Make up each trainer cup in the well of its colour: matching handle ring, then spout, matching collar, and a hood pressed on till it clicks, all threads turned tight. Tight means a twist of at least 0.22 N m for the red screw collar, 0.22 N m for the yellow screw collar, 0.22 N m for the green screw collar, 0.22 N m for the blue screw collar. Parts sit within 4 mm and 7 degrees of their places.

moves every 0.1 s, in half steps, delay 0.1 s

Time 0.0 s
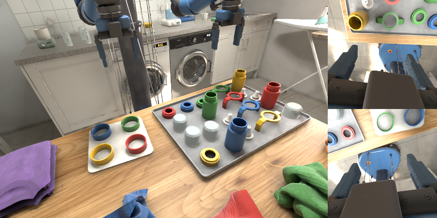C536 R462547381500600500405500468094e423513446 L561552423500600500405500468094e520517488

hold
R491504510 L493502508
R474512523 L484504522
R453524542 L473508539
R435532557 L459512554
R424530566 L453512562
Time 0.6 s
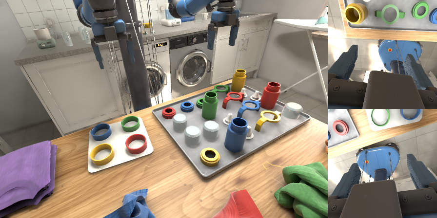C536 R455551387500600500405500468094e418516452 L556554429500600500405500468094e517518493

R424524568 L454510563
R424516566 L456506564
R427506565 L457502562
R427500565 L458502560
R427500565 L455502561
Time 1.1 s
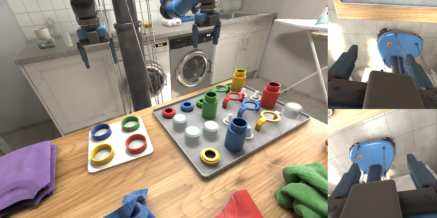C536 R434555406501600500405501468094e405521474 L544555446500600500405500468094e506521511

R426500567 L454500563
R424500566 L454498563
R435500557 L462500553
R452500543 L473500539
R471500524 L484500524
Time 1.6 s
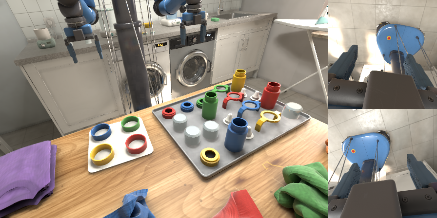C536 R415555423501600500405501468094e399519497 L532555463500600500405500468094e496519529

R489500507
hold
hold
L498500499
B502499497
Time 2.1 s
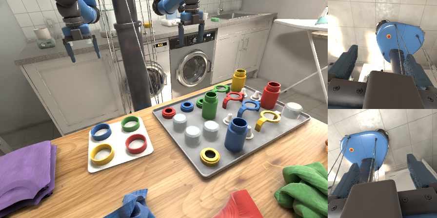C536 R412556425500600500405500468094e400518501 L531556464500600500405500468094e495518532

R499500502 L499500502 B509497490
B517494481
B525490473
B531488467
B536486462
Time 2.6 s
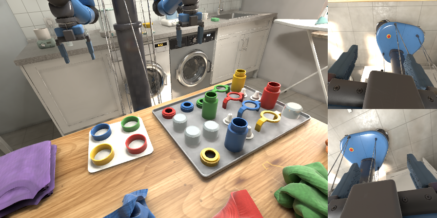C536 R406555419500600500403500475094e399518497 L527556451500600500403500475094e495518523

B537485459
B536486460
B533487463
B528489468
B522491475
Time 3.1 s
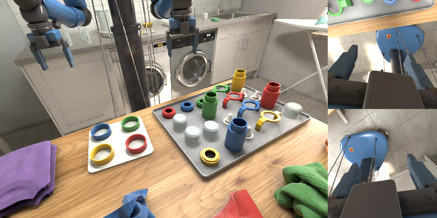C536 R390556404500600500401500489094e395518483 L514556417500600500401500489094e494518494

B515495483
B507498492
hold
hold
hold
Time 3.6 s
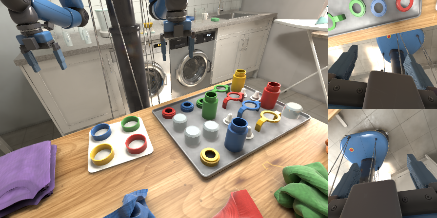C536 R386556401500600500400500494094e393518478 L510556409500600500400500493094e493518485

hold
hold
hold
hold
hold
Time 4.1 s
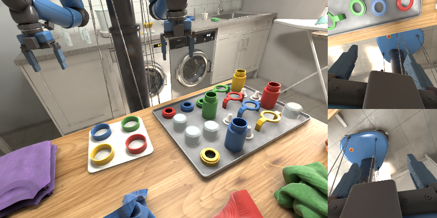C536 R385556401500600500400500494094e393518479 L510556409500600500400500493094e493518485

hold
E501500
E517501
E544503
E572505
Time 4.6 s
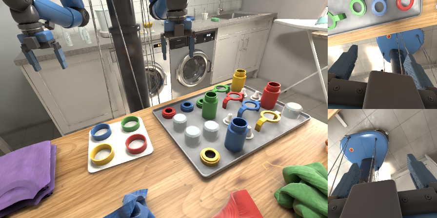C536 R386556402500600500400500494094e393518478 L511556410500600500400500493094e493518485

E587507
E579506
E552504
hold
hold
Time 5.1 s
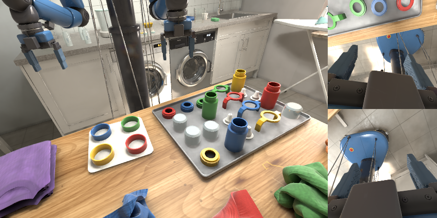C536 R386556402500600500400500494094e393518478 L510556410500600500400500493094e493518485

hold
hold
hold
hold
L509502482
L522504459
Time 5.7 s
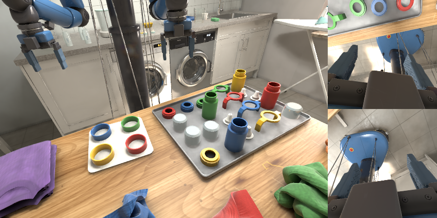C536 R386556402500600500400500494094e393518478 L511556409500600500400500493094e493518485

L535504435
L545504415500500500477
L550504406
L551504405
L550504406
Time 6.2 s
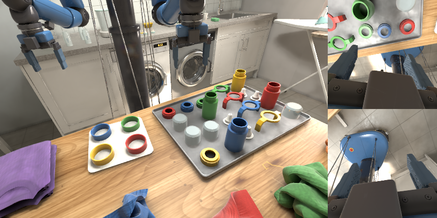C536 R386556401500600500400500494094e393518479 L522557388500600500400500493094e498521464

L552502407
L550502406
L550504406
L551504405
L551504405
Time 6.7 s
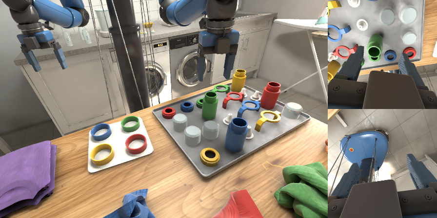C536 R386556402500600500400500494094e393518479 L536559362500600501400500493071e507517437

L550504406
L547504412
L538502429
L525500452
L512500477
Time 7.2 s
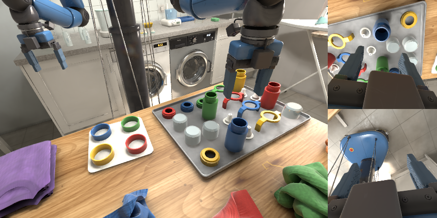C536 R386556401500600500400500494094e393518478 L548560339500600501400500493071e518505414

hold
hold
hold
hold
R500504500 L500504500
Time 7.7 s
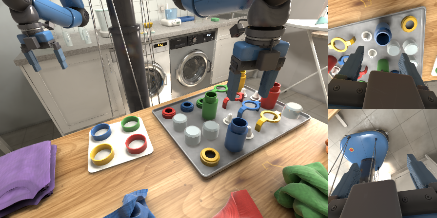C536 R386556402500600500400500494094e393518478 L549560338500600500400500493071e519503411

R500516500e500516500 L500518500e500516500
R500532500e500534500 L500534500e500534500
R500544500e500542500 L500544500e500542500
R500548500e501540503 L500546500e500540500
R500546500e501538503 L500546500e500540500
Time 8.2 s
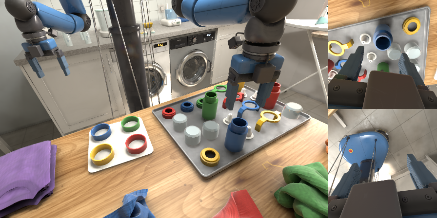C536 R386564401500600500400500494094e393524479 L549568338500600500400500493071e519509412

R500538500e500540500 L500538500e500540500
R500536500e500540500 L500536500e500540500
R499530502e499540497 L500530500e500540500
R499516502e499528497 Le500528500
R500502500
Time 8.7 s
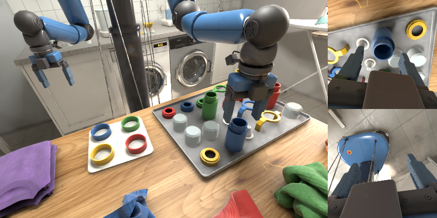C536 R386574402500600500400500494094e393535479 L549578338500600500400500493071e519520412

hold
L499502502
hold
hold
L498506499
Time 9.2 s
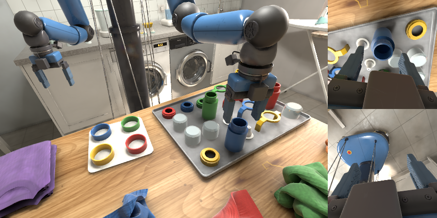C536 R386574401500600500400500494094e393536478 L549578338500600500400500493071e519522412

L498516499
L500534500
L500550500
L500554500
L500546500
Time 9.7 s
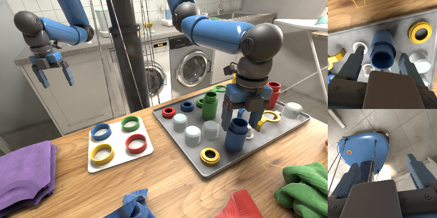C536 R386574401500600500400500494094e393536478 L549587337500600500400500493071e519521411

L500530500
L500514500500500500460
L500506500500500500460
L500502500500500500460
L500500500500500500460
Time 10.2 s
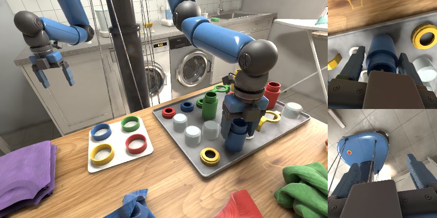C536 R386574401500600500400500494094e393536478 L549593337500600500400500493060e519520410

L500500500498500499490
L500500500498500499490
L499500502500500500490
hold
L500500500
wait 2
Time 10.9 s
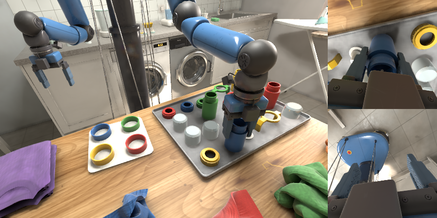C536 R386574401500600500400500494094e393536478 L549593337500600500400500493055e519521410

L500478500
L495456502
L479432505
L460420508
L433434512
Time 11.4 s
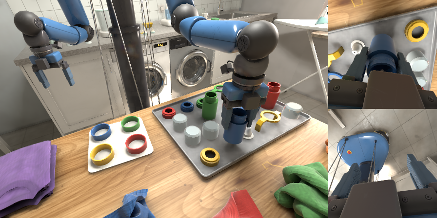C536 R386574401500600500400500494094e393536478 L546582338500600499400500493055e518523413

L407460516
L397482520
R500500500 L394496521
L392502520
L393502518
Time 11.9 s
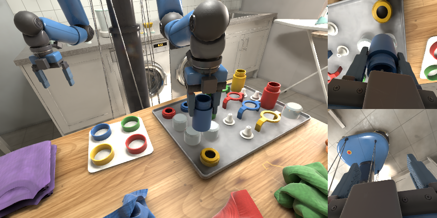C536 R386574401500600500400500494094e393536478 L520574343501600500400500493055e507529420

L395502519
L394502521
L392500520
L394502521
L395502519
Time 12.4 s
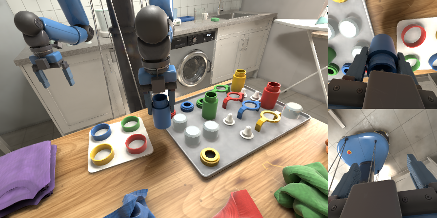C536 R386574401500600500400500494094e393536478 L490574348501600500400501493055e497532426

L395500519
L395500519
L395502519
L393504518
L395508519
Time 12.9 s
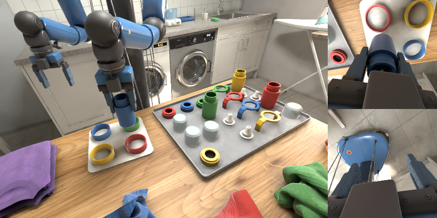C536 R386574401500600500400500494094e393536478 L461575353501600500400501493055e487532428

L400522517
L410536516
L432536513
L456530510
L478516504
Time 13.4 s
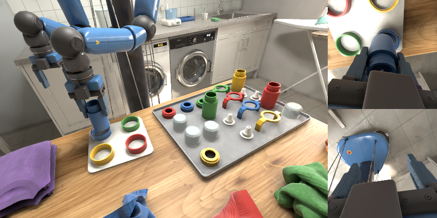C536 R386574401500600500400500494094e393536478 L437583358501600500400501493055e478530426

hold
hold
hold
hold
L500506500
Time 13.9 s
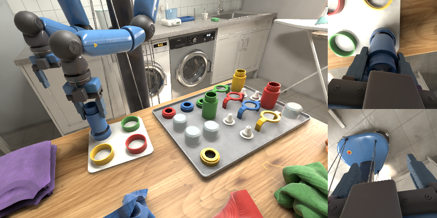C536 R386574401500600500400500494094e393536478 L435584358500600500400500493055e477529426

L499512502
L499520502
L500526500
L500526500
L500522500
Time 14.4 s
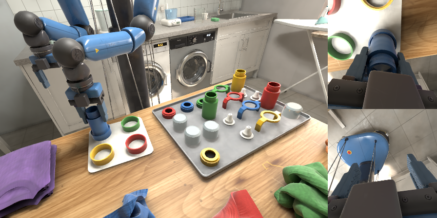C536 R386574401500600500400500494094e393536478 L435589358500600500400500493055e477529426

L500516500
L500510500
hold
hold
L500502500500500500516
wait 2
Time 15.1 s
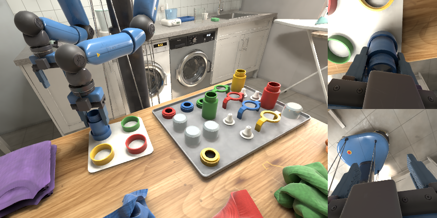C536 R386574402500600500400500494094e393536478 L435592358500600500400500493055e477529426

hold
hold
hold
L502494501
L502478501
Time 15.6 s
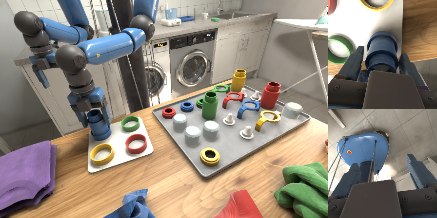C536 R386574401500600500400500494094e393536478 L435593358500600500400500493071e477529426

L500456500
L500428500
L502410501
L516420504
L537444506
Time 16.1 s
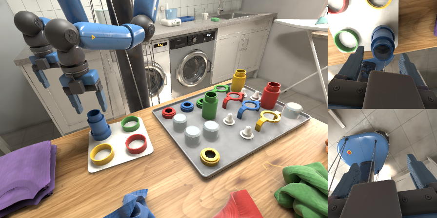C536 R386574401500600500400500494094e393536478 L436575358500600500400500493071e477529426

L566474512
L591496517
L605508520
L607510521
L607510521
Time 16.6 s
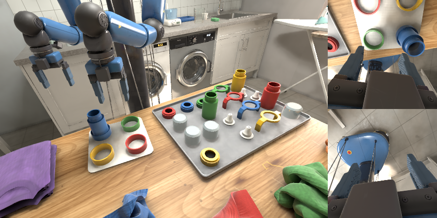C536 R386574401500600500400500494094e393536478 L458571362499600500400499493071e486534432

L605508520
L605508520
L607510521
L607510521
L608510519
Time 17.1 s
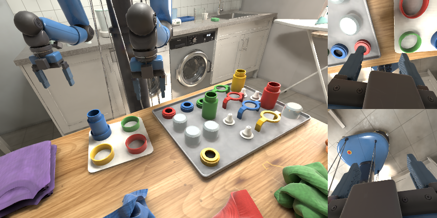C536 R386574401500600500400500494094e393536478 L487574368499600500400499493071e496537443

L608510519
L605508520
L605508520
L608508519
L608510519
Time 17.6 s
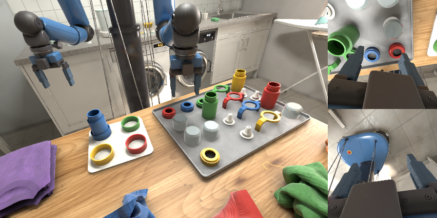C536 R386574401500600500400500494094e393536478 L514576373499600500400499493071e501538449

L602510518
L581506514
L554504509
L528502503
hold
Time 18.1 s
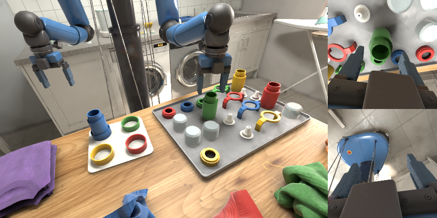C536 R386574401500600500400500494094e393536478 L538578377499600500400499493071e505538448

hold
L500500500
hold
L499508502
L499520502
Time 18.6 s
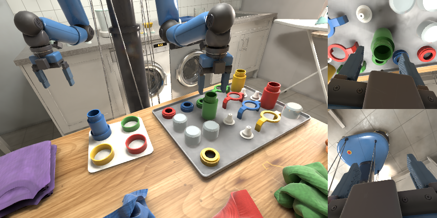C536 R386574401500600500400500494094e393536478 L538578377500600500400500493071e505538447

L500538500
L500550500
L500552500
L500544500
L500528500
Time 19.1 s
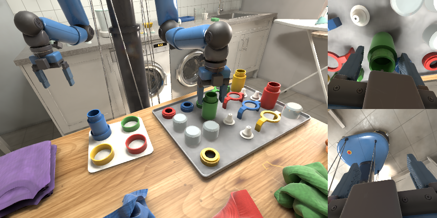C536 R386574401500600500400500494094e393536478 L538590377500600500400500493071e504538449

L500512500498500499460
L500504500498500499460
L499502502500500500460
hold
L500500500500500500460
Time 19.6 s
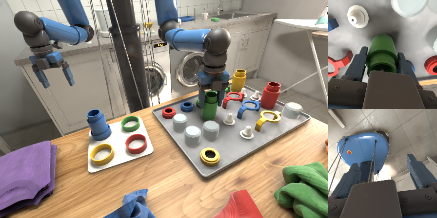C536 R386574401500600500400500494094e393536478 L538593377500600500400500493055e504538450

L500500500500500500490
L500500500500500500490
L500500500500500500490
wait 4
L500480500
L496456500
L479434498
L458422494
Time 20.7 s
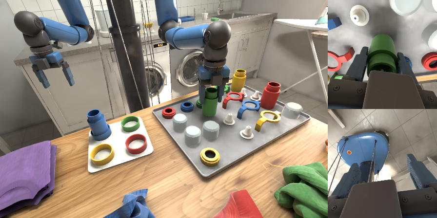C536 R386574401500600500400500494094e393536478 L537587377500600500400500493055e504538450

L433432489
L414452488
L402478489
L396496487
L394504487
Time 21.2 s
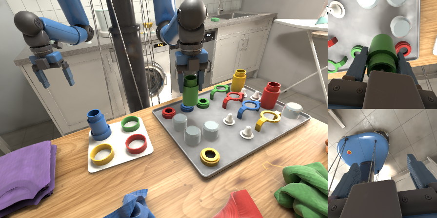C536 R386574401500600500400500494094e393536478 L516574374501600500400501493055e501538449

L394506487
L393506484
L393506484
L392508486
L394512487
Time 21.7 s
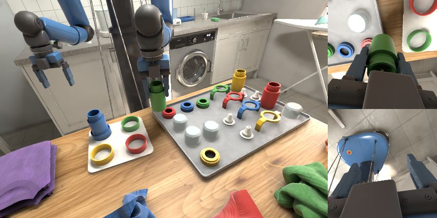C536 R386574401500600500400500494094e393536478 L487575370501600500400501493055e497538447

L398526487
L407538487
L430538490
L454528493
L477516497
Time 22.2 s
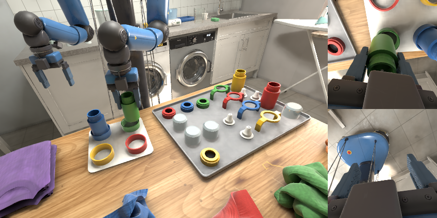C536 R386574401500600500400500494094e393536478 L464582367501600500400501493055e491537441

hold
hold
hold
L499506502
L499514502
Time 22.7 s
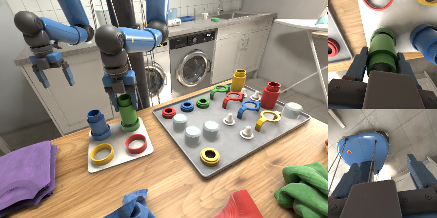C536 R386574401500600500400500494094e393536478 L461584367500600500400500493055e490537441

L499520502
L499526502
L500526500
L500522500
L500516500
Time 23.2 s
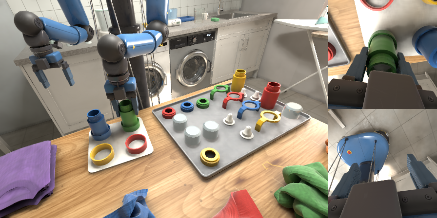C536 R386574401500600500400500494094e393536478 L461591367500600500400500493055e490537441

L500510500
hold
hold
L500500500
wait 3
L500500500500500500516
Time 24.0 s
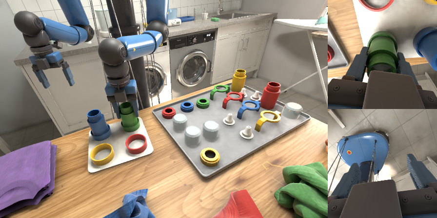C536 R386574401500600500400500494094e393536478 L461592367500600500400500493055e490537442

hold
hold
hold
hold
hold
L500492500
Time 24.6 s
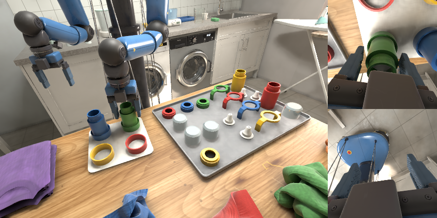C536 R386574401500600500400500494094e393536478 L461592367500600500400500493071e490537441

L500476500
L500452500
L500426500
L505416503
L518432509
